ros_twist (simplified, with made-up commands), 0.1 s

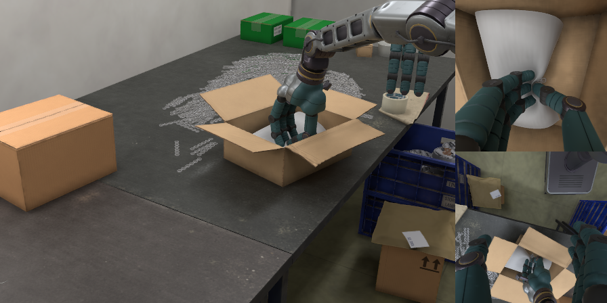R 468 -456 315, 0 0 -100, 0 100 0, 202, tips 0 -119 232, 37 116 235, 0 116 235, -37 116 235. L 795 -452 66, 24 -18 -95, -81 50 -30, 0, tips 0 18 231, 37 -4 232, 0 -10 236, -37 1 232. Camera 519 1231 816, 25 -87 -43, -96 -28 1

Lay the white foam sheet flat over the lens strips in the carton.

right_twist: {linear: {x: 0.000, y: 0.000, z: 0.000}, angular: {x: 0.00, y: 0.00, z: 0.00}}
right_gripper: {position: 0.202}
right_thumb: {thumb_x: 0.000, thumb_y: 0.000, thumb_z: 0.000}
right_index: {index_x: 0.000, index_y: 0.000, index_z: 0.000}
right_middle: {middle_x: 0.000, middle_y: 0.000, middle_z: 0.000}
right_ring: {ring_x: 0.000, ring_y: 0.000, ring_z: 0.000}
left_twist: {linear: {x: 0.000, y: 0.000, z: 0.000}, angular: {x: 0.00, y: 0.00, z: 0.00}}
left_gripper: {position: 0.000}
left_thumb: {thumb_x: 0.000, thumb_y: 0.000, thumb_z: 0.000}
left_index: {index_x: 0.000, index_y: 0.000, index_z: 0.000}
left_middle: {middle_x: 0.000, middle_y: 0.000, middle_z: 0.000}
left_ring: {ring_x: 0.000, ring_y: 0.000, ring_z: 0.000}
